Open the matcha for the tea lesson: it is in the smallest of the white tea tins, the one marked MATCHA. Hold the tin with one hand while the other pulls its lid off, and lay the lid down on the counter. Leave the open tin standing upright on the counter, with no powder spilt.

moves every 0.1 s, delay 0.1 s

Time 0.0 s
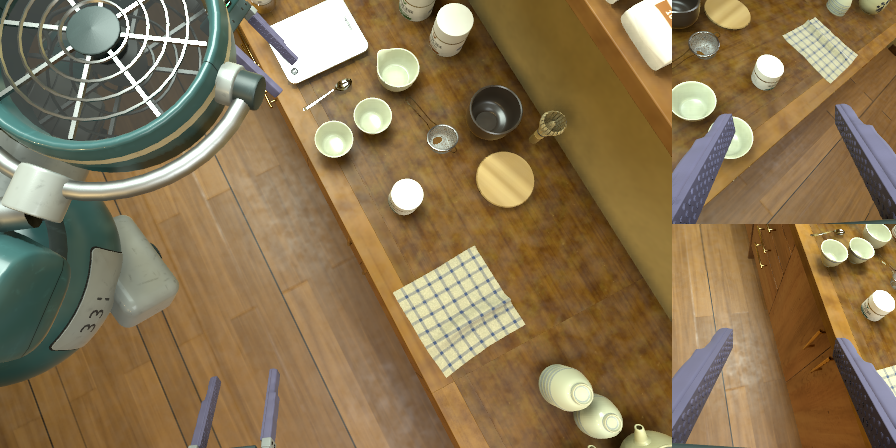C580 R470661222500565576597482515080e419640163 L484665341568558454476458412080e399656349

hold
Le505506497
Le512514493
Le519519490
Le522520489
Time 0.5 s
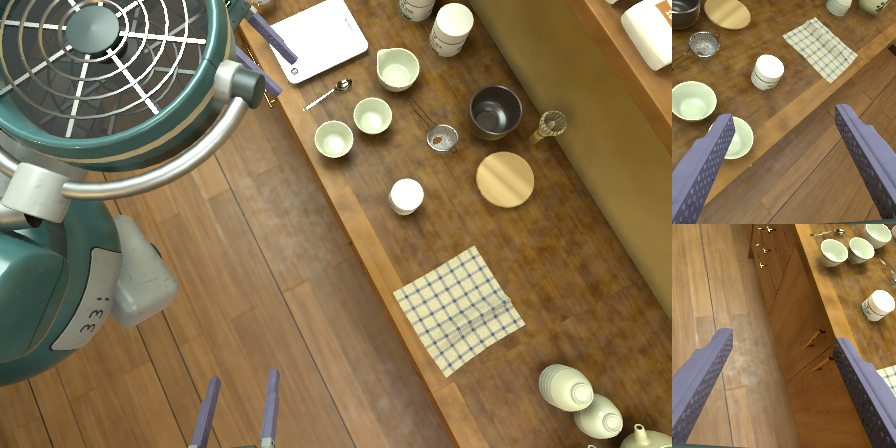C580 R470661222500565576597482515080e419640163 L484665341568557454476458412080e403661346

Le524518489
Le525516489
Le527514488
Le528512488
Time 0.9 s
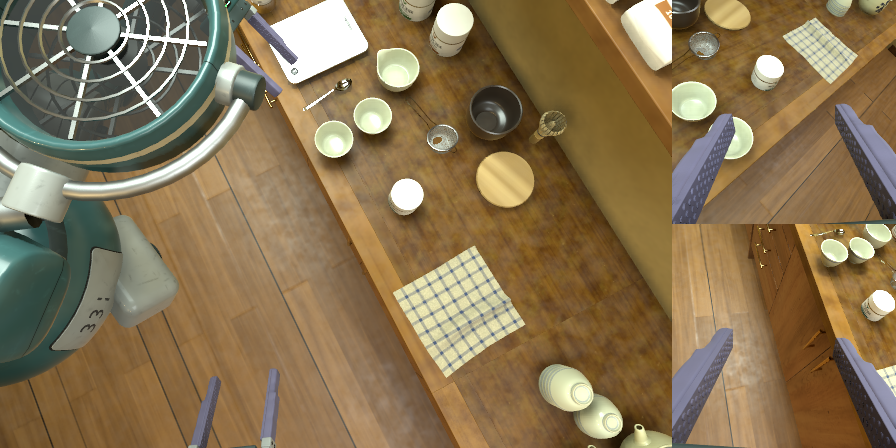C580 R470661222500565576597482515080e419640163 L484665341568557454476458412080e413668341

Le527510489
R501500501500501500500 L502499499501501500500e523506493
R505499506501503500500 L506498496502502501500e513500500
R512498512503506500500 L513496492504504502500e505493509
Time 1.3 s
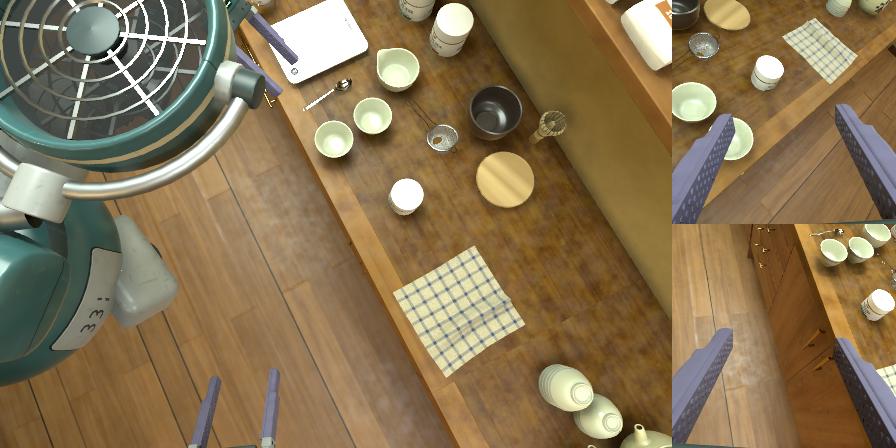C580 R471661222502565576598482513080e419641164 L485664341567558454475459412080e421670338

R520497521505511500500 L522494487507506502500e502486519
R526496528506515500500 L530492482509508503500e508480524
R530496532507517501500 L534491479510509503500e519476524
R532495533508518500500 L536489478510509503500
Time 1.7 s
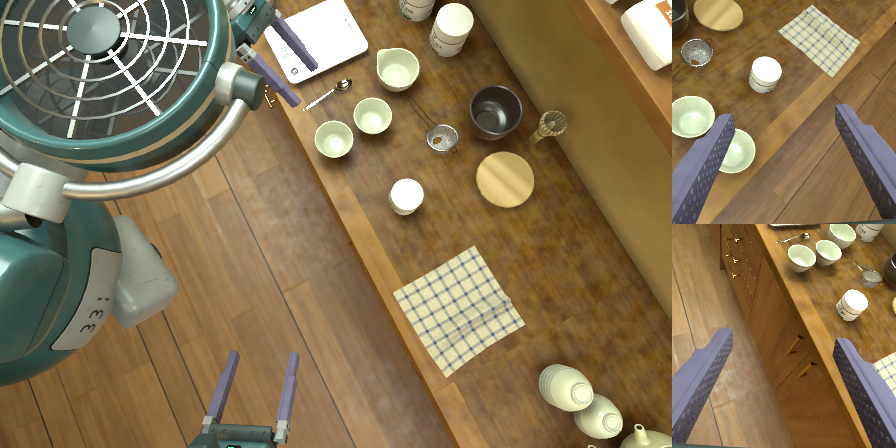C580 R481660233515559579598483493080e422643167 L496661334559566454468468411080e426663347

R532495532508518500500 L535489478510510503500
R532495532508518500500 L535489478510510503500
R532495532508518500500 L536489478510510502500
R529496528507517500500 L532490480509508502500
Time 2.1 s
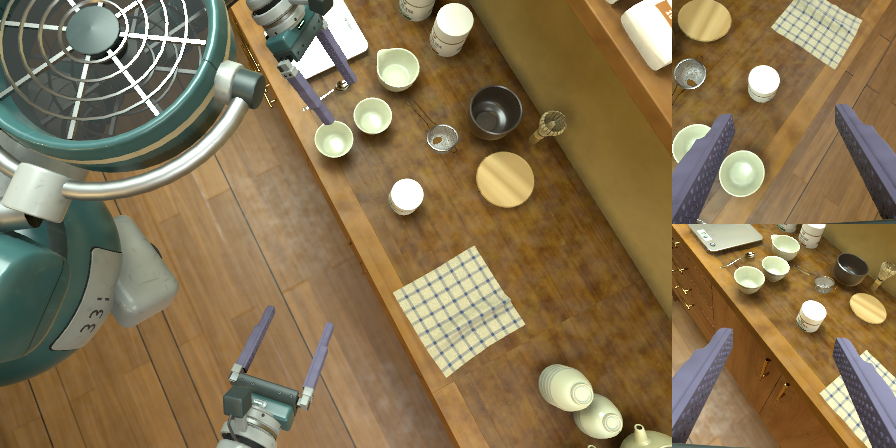C580 R494658246535550579594486468080e427646173 L510657325550576457456479412080e439649354

R523496522506513500500 L525492485507506501500
R516497516504510500500 L518494489504505501500
R513498512503508500500 L515495490503505501500
R513498512503507500500 L515494489504505501500
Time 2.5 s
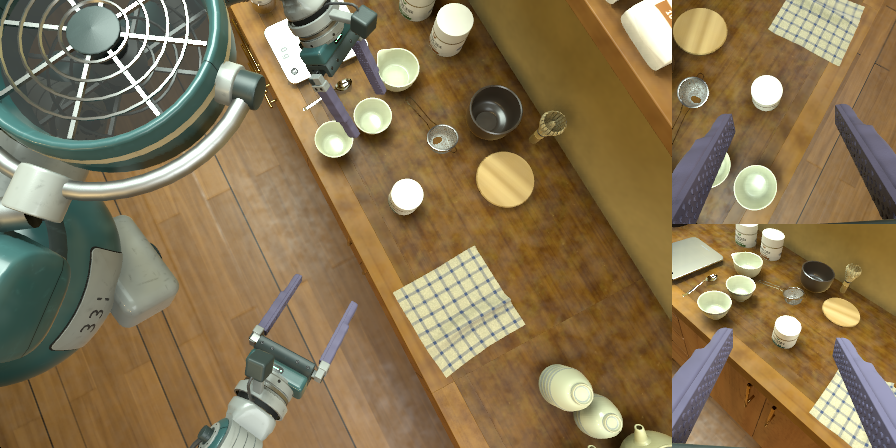C580 R502657253547546576588489453080e430647178 L519655320544581460450485415080e446635357

R513498512503507500500 L515495493504503500500e513477498
R513498513503508500500 L516495494503503500500e518491491
R513499513503508500500 L516496493503503501500e524502484
R514498513504508500500 L517495490504504501500
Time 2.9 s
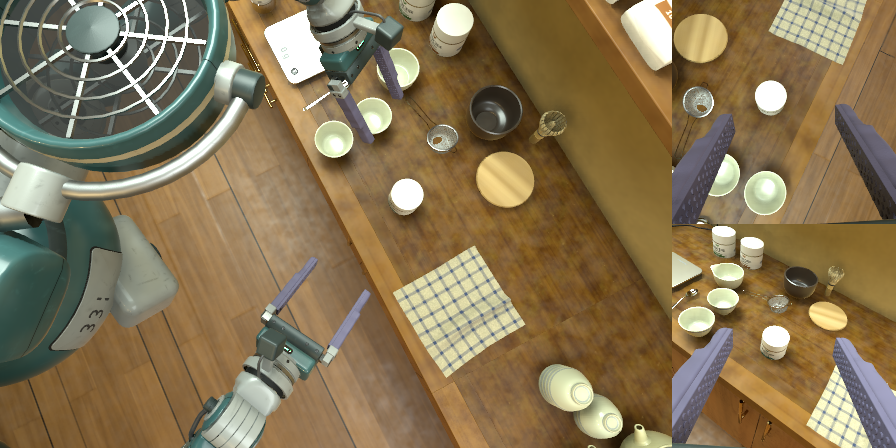C580 R507656259554543572582491444080e433648182 L525653317541583463446489417080e454630353

R514498513504508500500 L516495490505504501500
R519497519504511500500 L523493487506506502500
R525497525506514500500 L530491483508508502500
R527496526506515500500 L531490481509509502500
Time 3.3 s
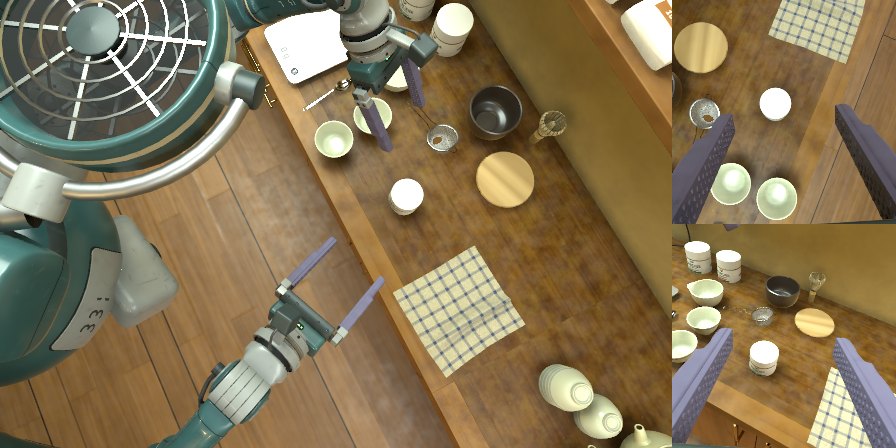C580 R515655266564538566573495432080e437650192 L534650311535587466439494421080e467628341

R523497522506514500500 L527491484509507502500
R516497516504511500500 L520494489507505501500
R510498510503507500500 L513496493504503500500
R505499504 L506499497502501500500
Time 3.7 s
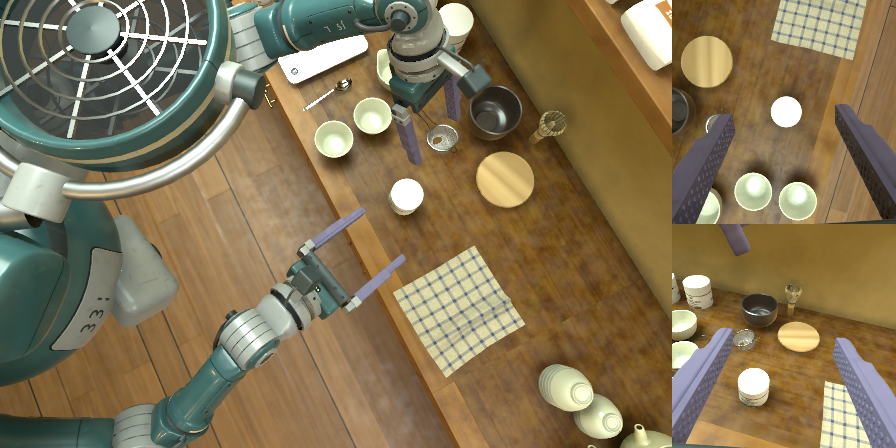C580 R522654273574534558562500422080e439651203 L542648306530591472433500426080e475619327

hold
R501500500 L501500500
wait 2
R500501500 L500501500
R500503500e500503500 L500503500e500503500
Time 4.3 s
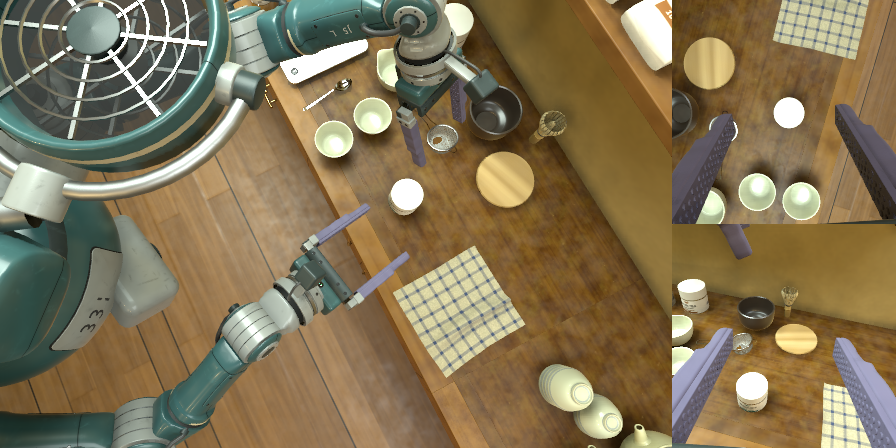C580 R523654274574534558561500421080e439651204 L543648306530591473433500426080e475619326

R500508500e500508500 L500507500e500507500
R500512500e500513500 L500512500e500512499
R500516500e500517500 L500517500e500517500
R500520500e500520500 L500521500e500521500
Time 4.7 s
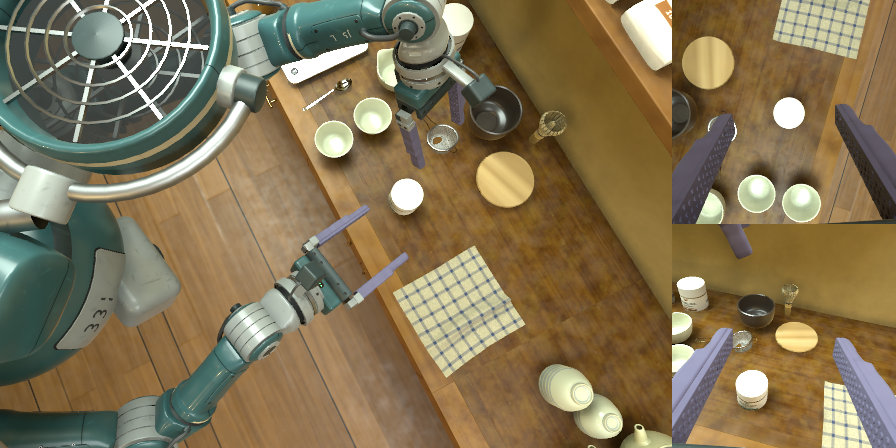C580 R523658274574534558561500421080e439656204 L543651306530591473433500426080e475623326

R499524500e499523500 L500524500e500524501
R499528500e498524500 L500527500e499526502
R500525500e499522500 L500525500e499524502
R501523500e500522500 L500523500e500522501
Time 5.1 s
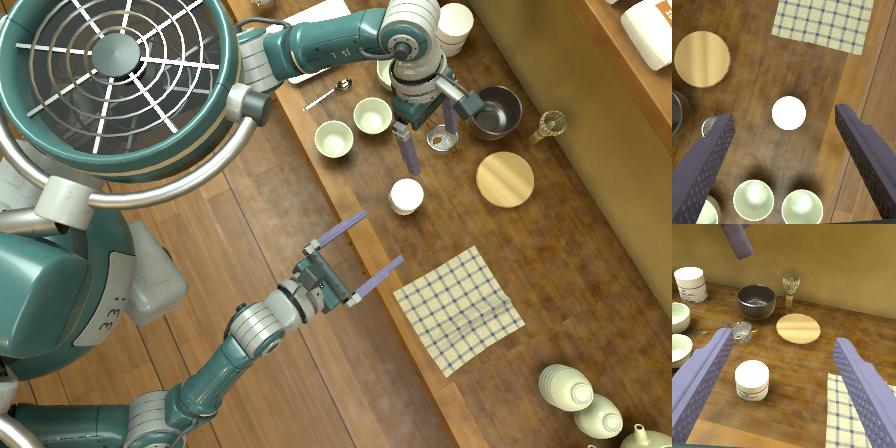C580 R522668274574534558561500421080e438665204 L543661306530591473433500426080e475633327

R500522500e500522500 L500522500e500522500
R500521500e500521500 L500521500e500521500
R500520500e500521500 L500520499e500521499
R500521500e500521500 L500521499e500521499
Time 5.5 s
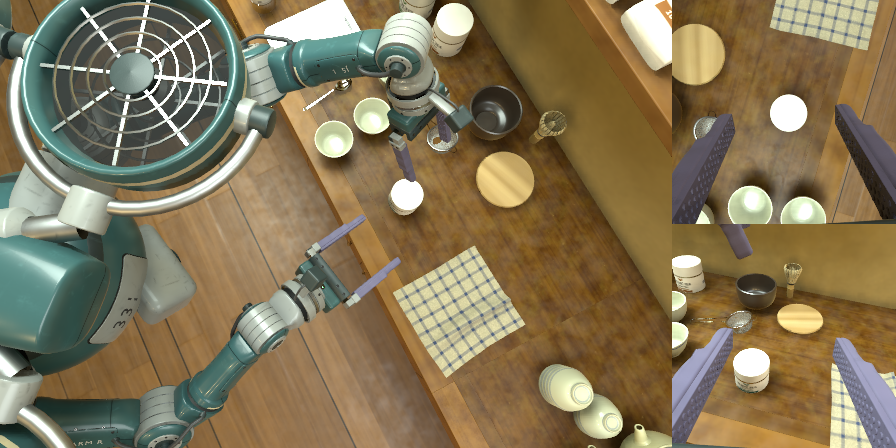C580 R523677274574534558561500421080e438674204 L543670306530591473433500426080e475642327

R500521500e500521500 L500521500e500521500
R500521500e500521500 L500521500e500521500
R500520500e501521500 L500520500e500520500
R500521500e500522500 L500521500e500522500
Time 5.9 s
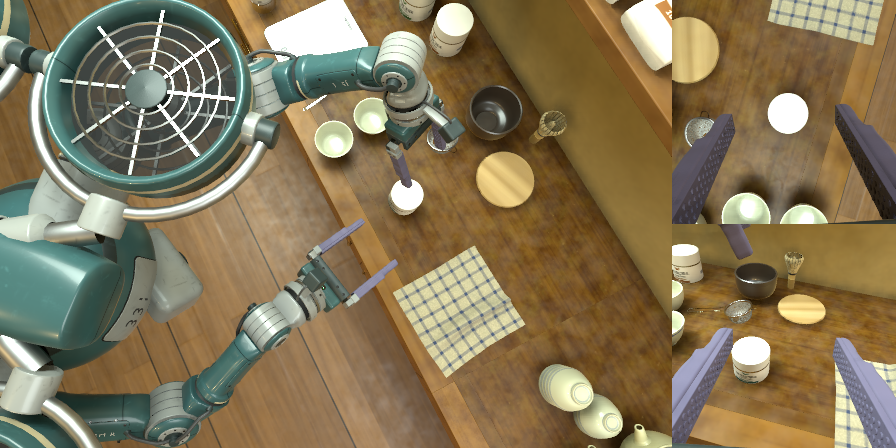C580 R523685274574534558561500421080e438683204 L543679306530591473433500426080e475650327

R500522500e500522500 L500521501e500522500
R500523500e500522500 L500523500e500523500
R500522500e500522500 L500522500e500522500
R500522500e500522500 L500522500e500522500
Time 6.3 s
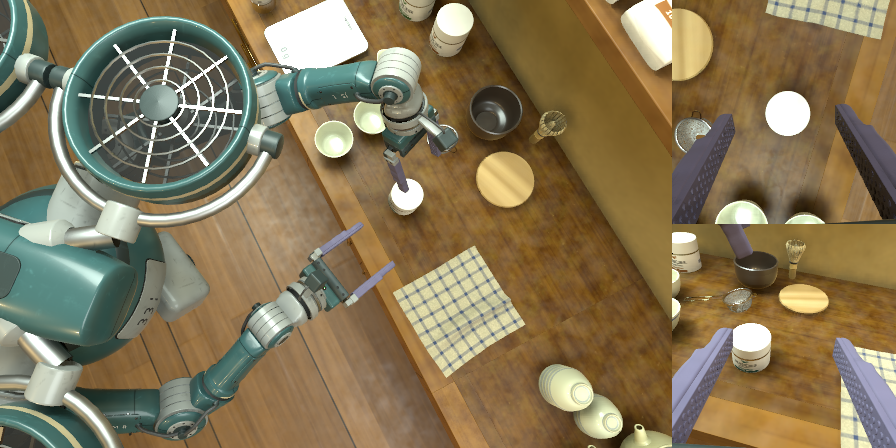C580 R523694274574534558561500421080e438692204 L543688306530591473433500426080e475659327

R500523500e500523500 L500523500e500523500
R500523500e500523500 L500523500e500523500
R500522500e500523500 L500523500e500523500
R500522500e500522500 L500522500e500522500
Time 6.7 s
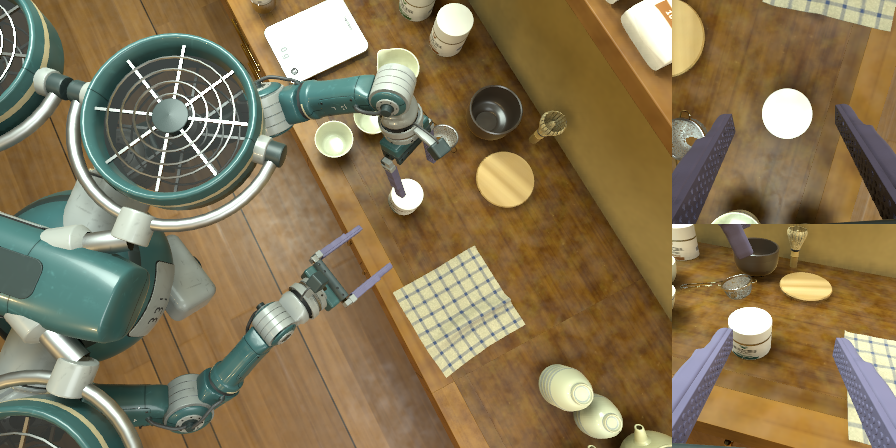C580 R523704274574534558561500421080e438701204 L543697306530591473433500426080e475669327

R500521500e500521500 L500521500e500521500
R500520500e500520500 L500519500e500520500
R500521500e500521500 L500520500e500521500
R500521500e500521500 L500521500e500521500
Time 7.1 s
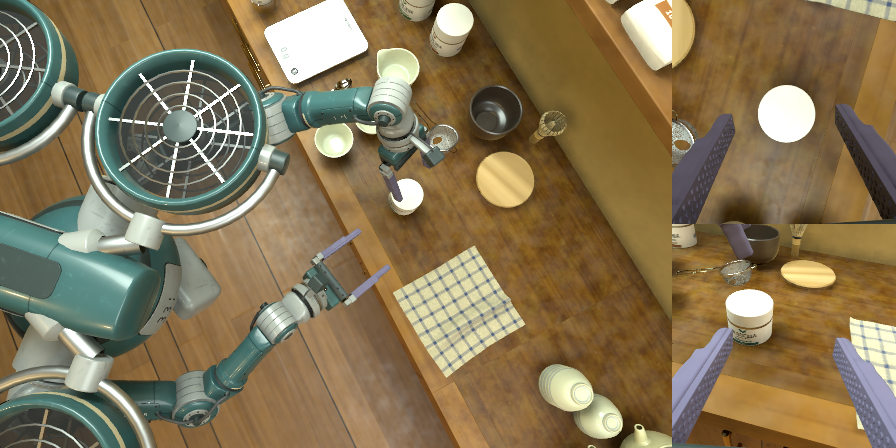C580 R523712274574534558561500421080e438710204 L543706306530591473433500426080e475677326

R500521500e500521500 L500522500e500521500
R500520500e500521500 L500521500e500521500
R500519500e501521500 L500519500e500520500
R500516500e502520500 L500516500e501518498
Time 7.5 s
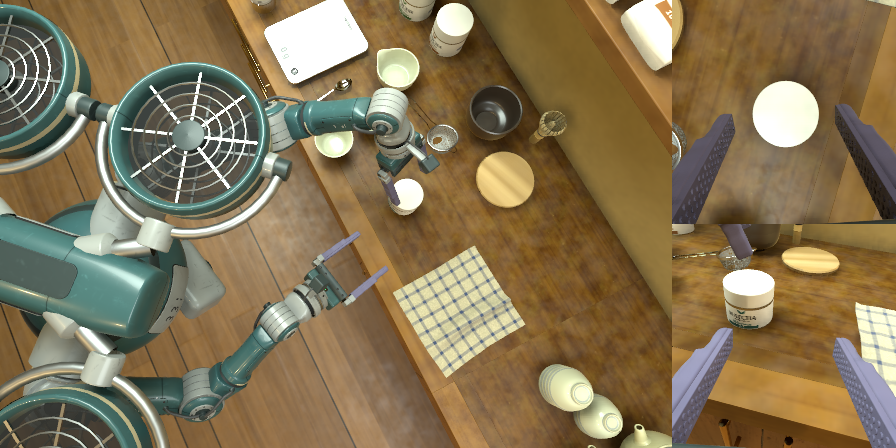C580 R523721274574534558561500421080e438718204 L543714306530591473433500426080e475686326

R500512500e502515500 L500512500e501514498
R500507500e501508500 L500508500
Re500503500 L500503500
R500502500
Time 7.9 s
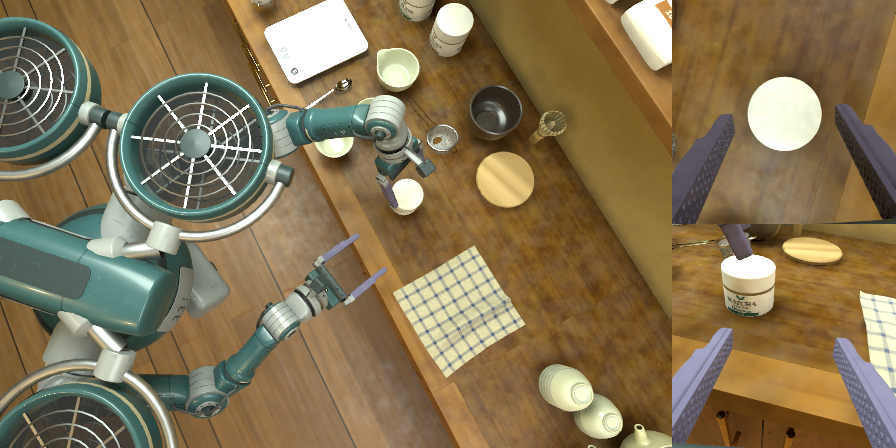C580 R523725274574534558561500421080e439722204 L543719306530591473433500426080e475690326

hold
hold
L500502500
L500506500
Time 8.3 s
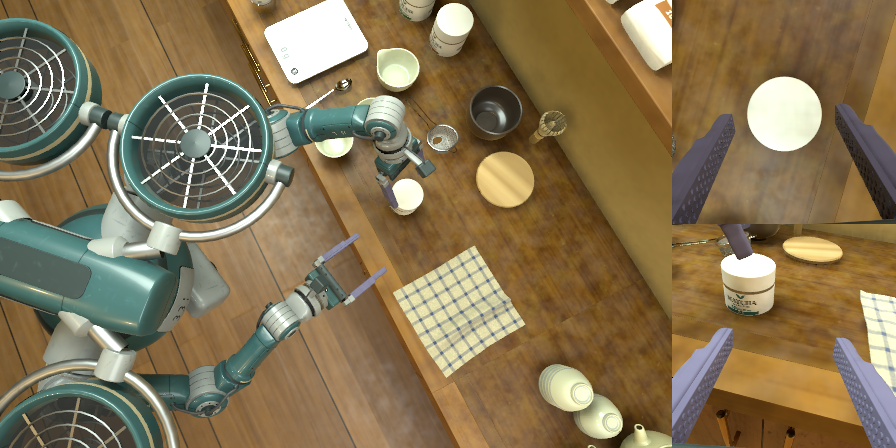C580 R523725274574534558561500421080e439723204 L543719306530591473433500426080e475690326

L501510499
L502515498
L502518497
L502519498
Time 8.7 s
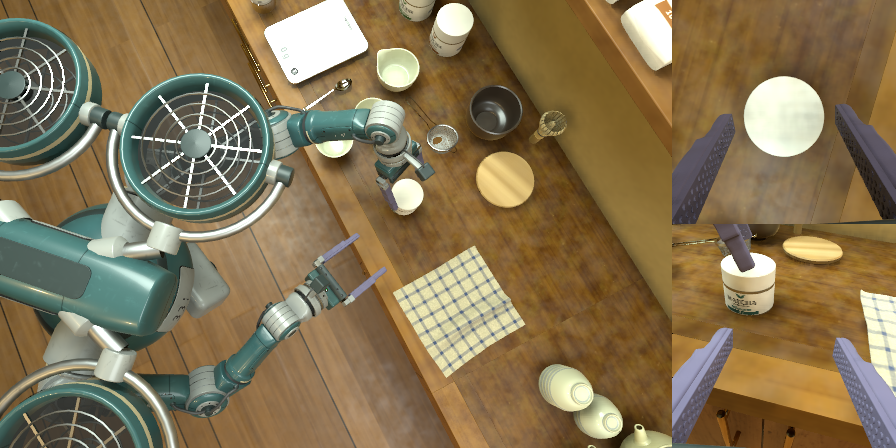C580 R523725274574534558561500421080e439723204 L543724305530591473433500426080e475693327

L502516498
L502511498
L501507499
hold
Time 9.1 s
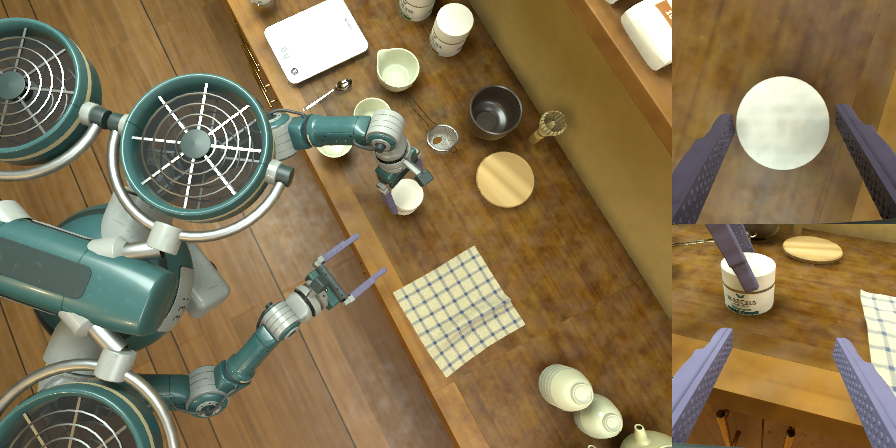C580 R523725274574534558561500421080e439723204 L544729305530591473433500426080e475696327

hold
hold
L500501500500500500479
hold
hold
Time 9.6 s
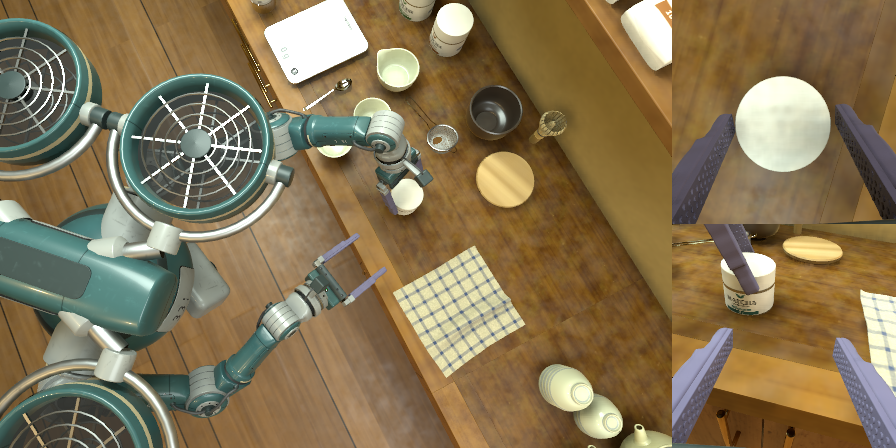C580 R523725274574534558561500421080e439723204 L544730305530591473433500426080e475696327

hold
hold
hold
L500500500
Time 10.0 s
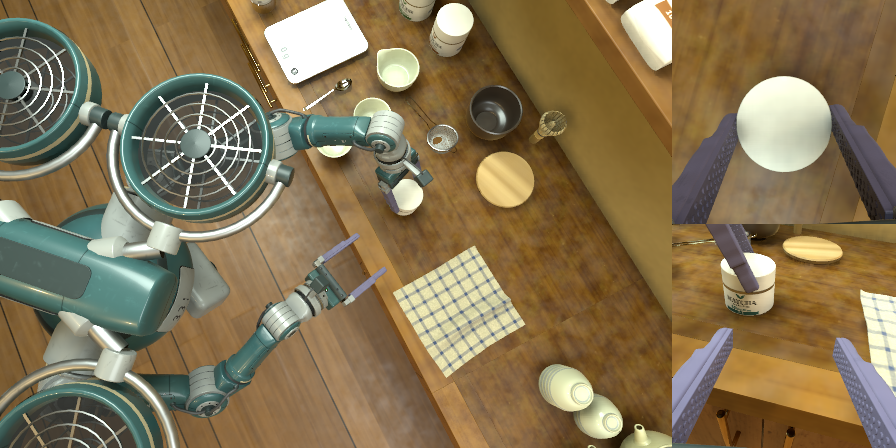C580 R523725274574534558561500421080e439723204 L544730305530591473433500426070e475696327

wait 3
L498498496
L496497491
L492498483
L489499477
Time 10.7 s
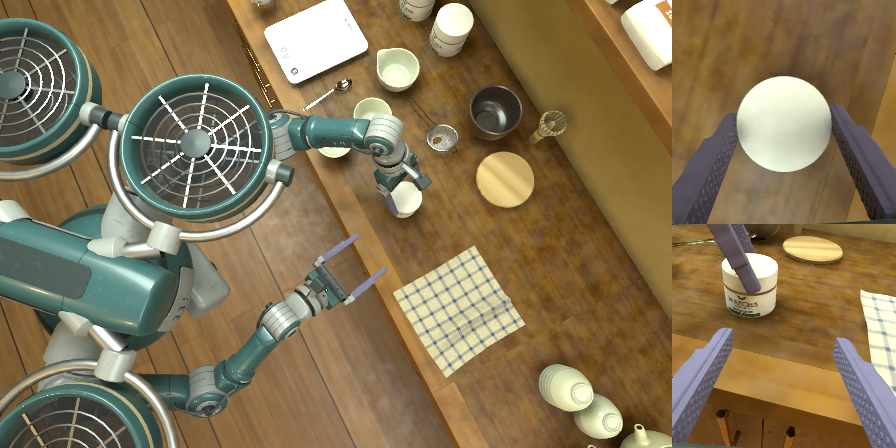C580 R523725274574534558561500421080e439723204 L542729301530591473433500426070e475697327

L487500474
L487500474
L487500474
L487500473
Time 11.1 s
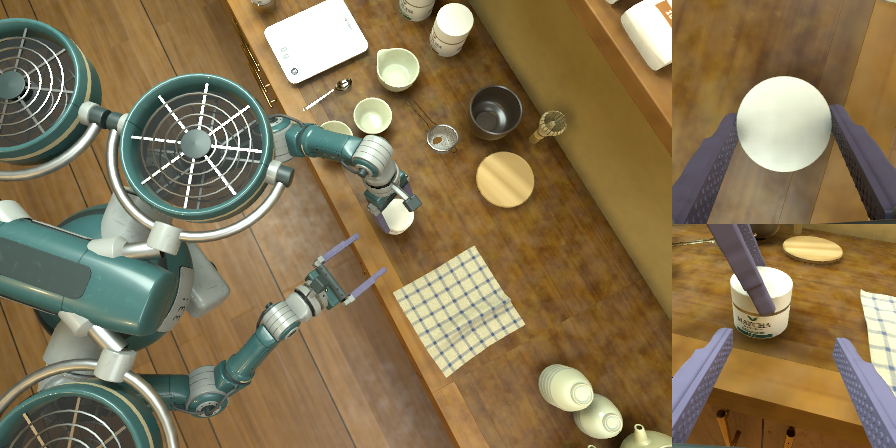C580 R522725274574534558561500421080e439723204 L537729291531591473433501426070e474701327

L488500474
L489500476
L491501482
L494502488
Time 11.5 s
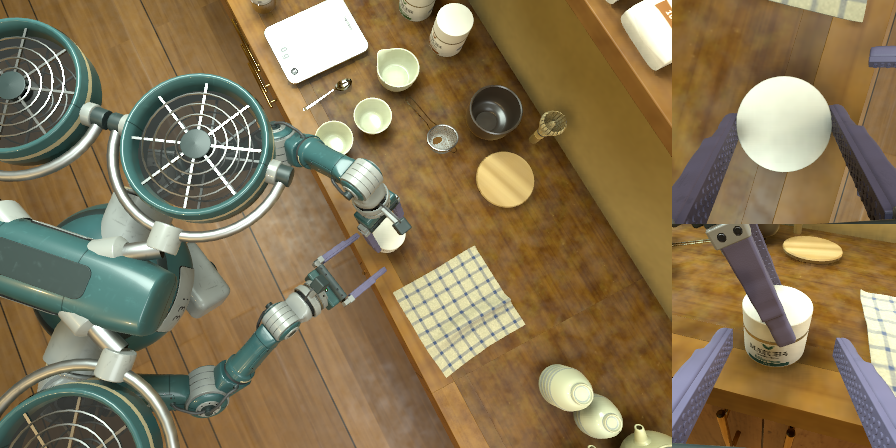C580 R523725274574534558561500421080e439723204 L532729281530591473433500426070e475703325

L498502495
hold
L500500500
hold
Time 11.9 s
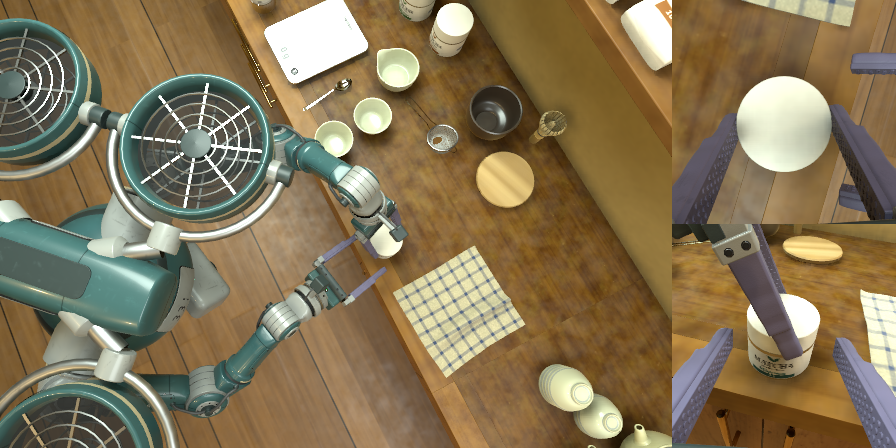C580 R523725274574534558561500421080e439723204 L532730280530591473433500426070e475703324

hold
hold
R503505503
R507510506
R510514509
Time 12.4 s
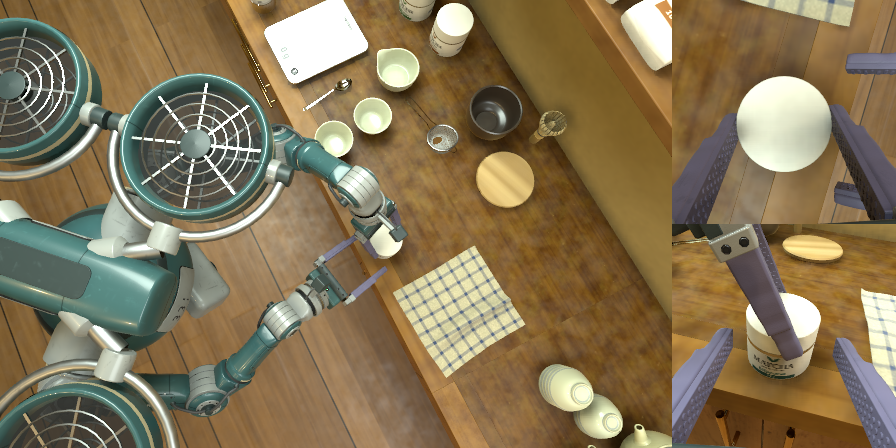C580 R524727275574534558561500421080e439723205 L532730280530591473433500426070e475703324

R513516510
R515517511
R516515512
R514513512
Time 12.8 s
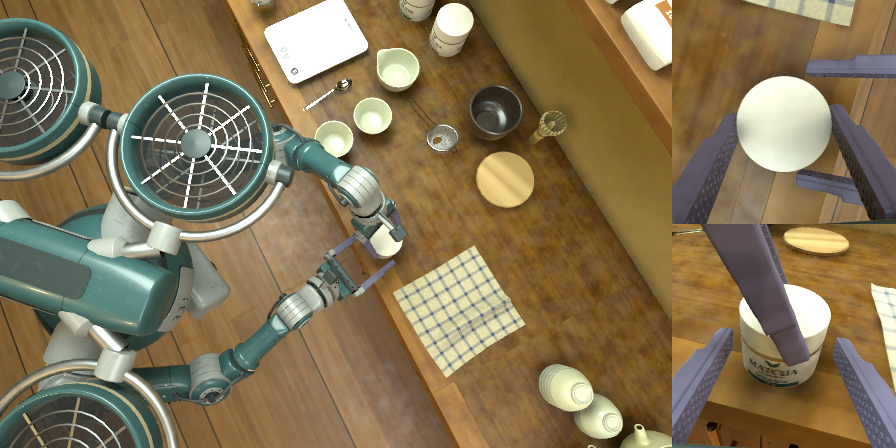C580 R530734279574534558562500421080e441720212 L532730280530591473433500426070e475703324

R513511510
R509508507
R506505504
hold
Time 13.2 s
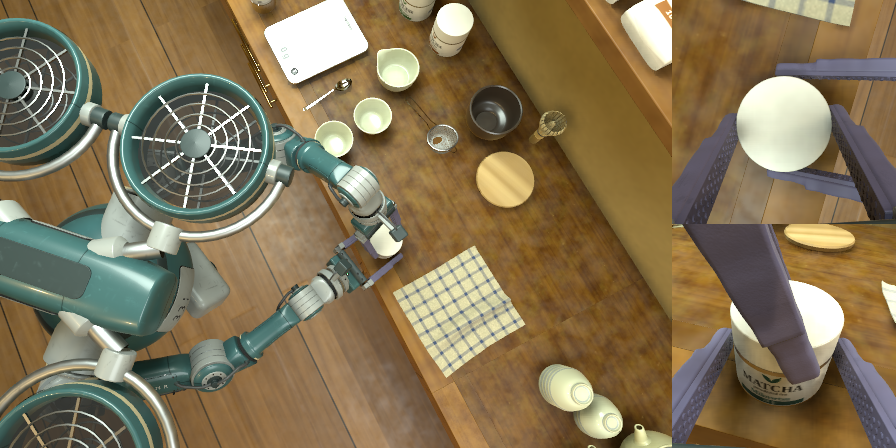C580 R534737282574534558561500421080e442716218 L532730280530591473433500426070e475703324

hold
hold
R501500500500501500479
hold
R500500500500500500500
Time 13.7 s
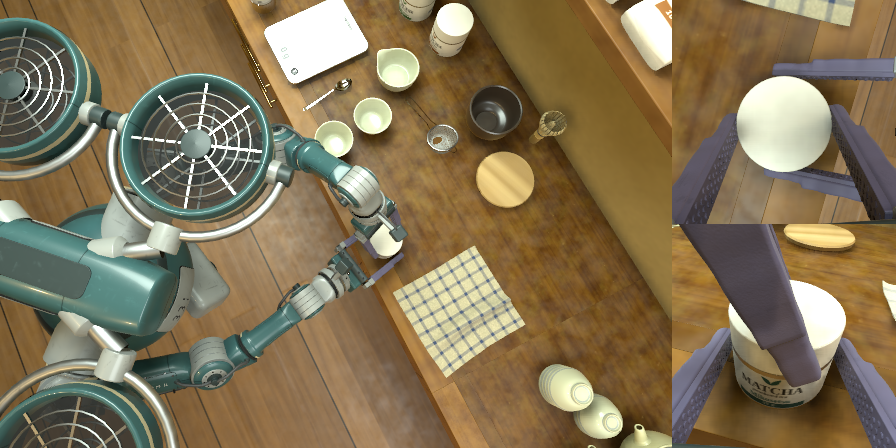C580 R534737283575534557561500421080e442716219 L532730280530591473433500426070e475703324

hold
hold
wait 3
L500498501
L500496501
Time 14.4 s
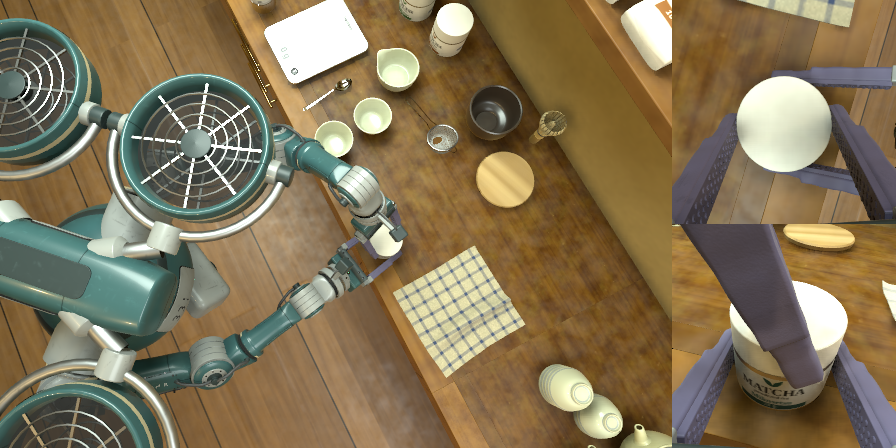C580 R534737283574534557561500421069e442716218 L532730280530591473433500426070e475703324

L500493501
L500491500
L500489500
L500488500
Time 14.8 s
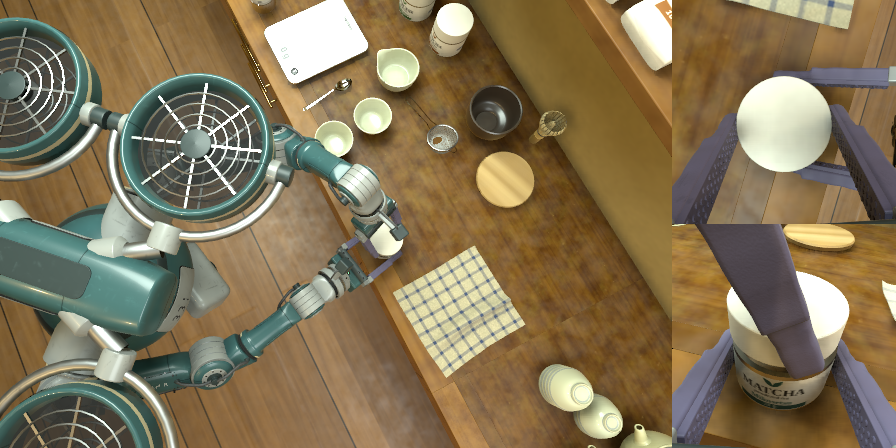C580 R534737283574534557561500421069e442716218 L532727280530591473433500426070e476701323

L500487500
L500486500
L500488499
L500491499
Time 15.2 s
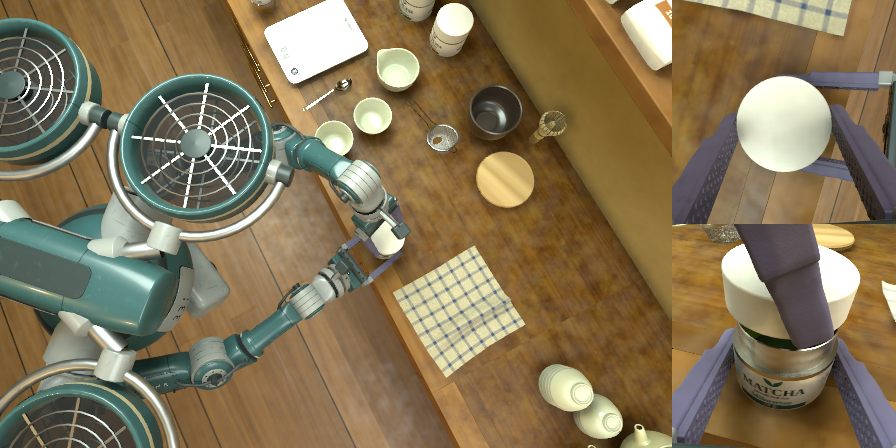C580 R534737282574534558561500421069e442716218 L532721280530591473433500426070e476698322

Le500494502
L500498500
hold
hold
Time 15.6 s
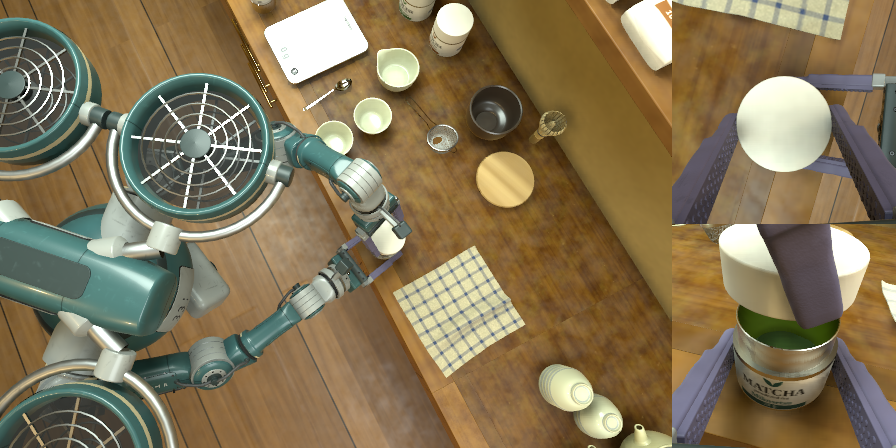C580 R534737282574534557561500421069e442716218 L532720280530591473433500426070e476696323

L498500507
L495500515
L490500526e490499526
L486500535
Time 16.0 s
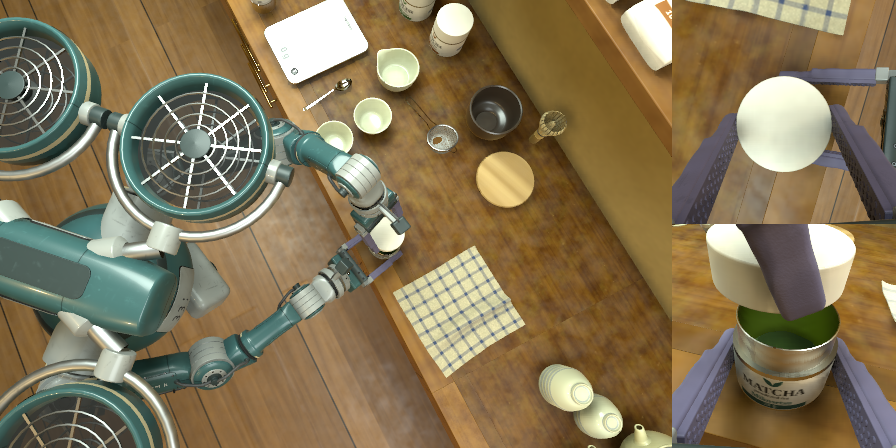C580 R534737282574534558561500421069e442716218 L531719284531591473433500426070e474697328

L484500541
L484501542
L485503542
L485507540
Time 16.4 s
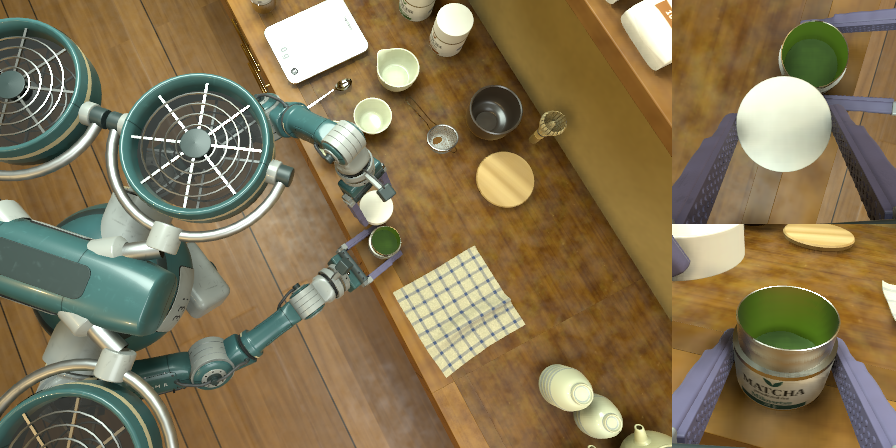C580 R534737282574534558561500421069e442716218 L524720300531591473433500426070e466697342

L488518533
L491528524
L495533513
L498531506
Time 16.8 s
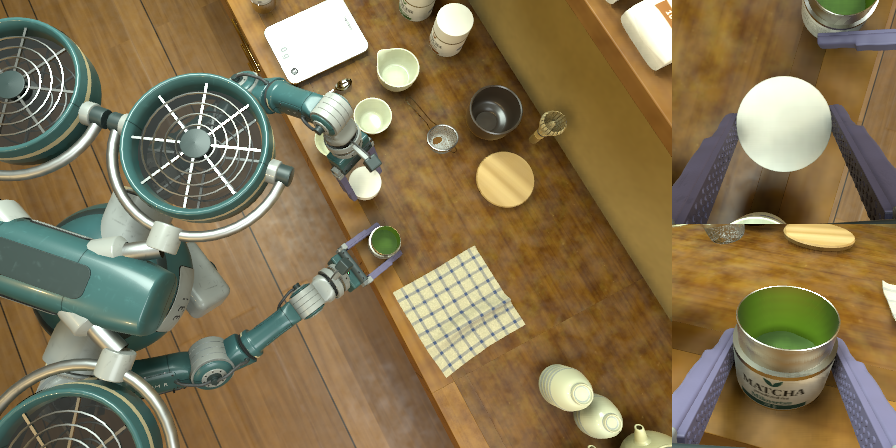C580 R534737283574534558561500421069e442716218 L520728312530591473433500426070e456698352

L499526501
L500520500
L500514500
L500509501
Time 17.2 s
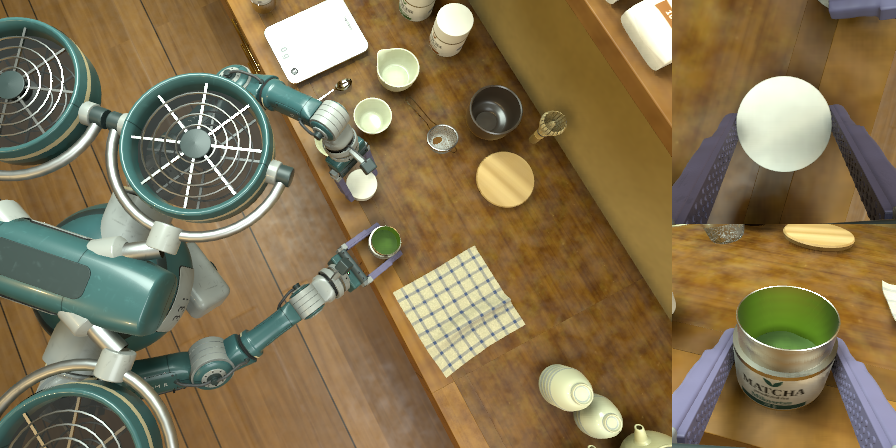C580 R534737282574534558561500421069e442716218 L520738313530591473433500426070e454699353

L500504500
L500502500
hold
hold
L500500500500500500510
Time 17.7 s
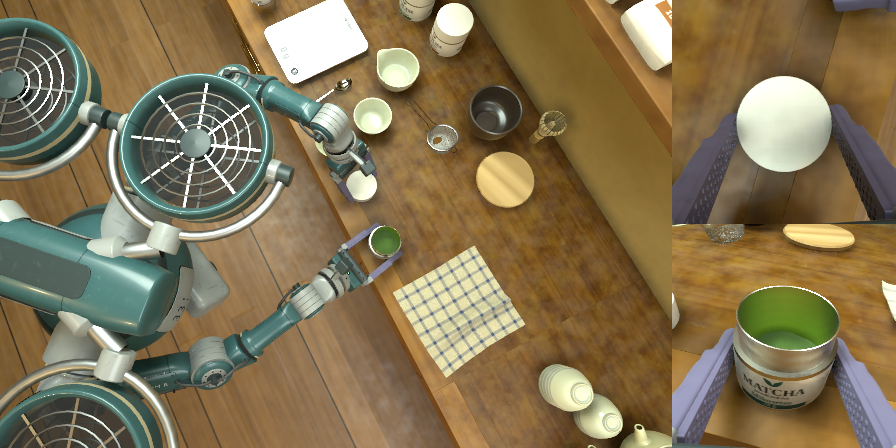C580 R534737282574534558561500421069e442716218 L520740313530591473433500426070e454699354

hold
hold
hold
hold
hold
